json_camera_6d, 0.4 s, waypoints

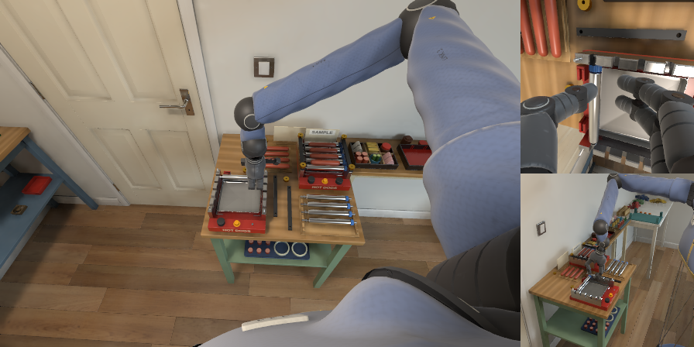R -14 16 940, 2 39 92, -4 92 -39, 24, tips 0 -24 176, 15 22 178, -15 22 178. Base. Head -19 51. Camera 868, 0 -63 -78
{"arm": {"position": [-0.014, 0.016, 0.940], "rotation": [0.999, 0.032, -0.035, -0.043, 0.918, -0.394], "gripper": 0.024, "thumb": [0.000, -0.024, 0.176], "index": [0.015, 0.022, 0.178], "middle": [-0.015, 0.022, 0.178]}, "base": [0.000, 0.000, 0.000], "head": [-0.333, 0.887]}

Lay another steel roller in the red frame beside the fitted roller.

{"arm": {"position": [0.117, 0.069, 0.902], "rotation": [0.999, 0.031, -0.038, -0.043, 0.917, -0.398], "gripper": 0.024, "thumb": [0.000, -0.024, 0.176], "index": [0.015, 0.023, 0.178], "middle": [-0.015, 0.023, 0.178]}, "base": [0.000, 0.000, 0.000], "head": [-0.333, 0.886]}
